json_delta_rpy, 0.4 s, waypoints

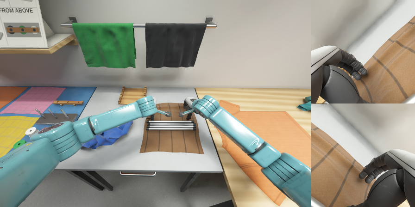R 617 -172 787, 14 0 -99, 99 -1 14, 58, tips 15 10 124, 21 82 125, 4 84 125. L 618 17 787, 13 0 -99, -99 1 -13, 61, tips 15 -7 125, 21 -83 125, 4 -83 125. Base. Head 0 45. Camera 180 0 1289, 71 0 -71, 0 -100 0

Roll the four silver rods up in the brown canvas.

{"right": {"position": {"x": -6.3, "y": 0.2, "z": -0.1}, "rotation": {"roll": 0.0, "pitch": -1.9, "yaw": 0.0}, "grip": 0.47, "thumb": {"thumb_x": 0.0, "thumb_y": 6.2, "thumb_z": 0.0}, "index": {"index_x": 0.0, "index_y": -5.9, "index_z": 0.0}, "middle": {"middle_x": 0.0, "middle_y": -7.5, "middle_z": 0.0}}, "left": {"position": {"x": -5.9, "y": 0.1, "z": 0.1}, "rotation": {"roll": 0.0, "pitch": -1.8, "yaw": 0.0}, "grip": 0.50, "thumb": {"thumb_x": 0.0, "thumb_y": -5.4, "thumb_z": 0.0}, "index": {"index_x": 0.0, "index_y": 6.0, "index_z": 0.0}, "middle": {"middle_x": 0.0, "middle_y": 6.5, "middle_z": 0.0}}, "base": {"forward": 0.3, "left": 0.0, "turn_left": 0.0}, "head": {"pan": 0.1, "tilt": 0.0}}
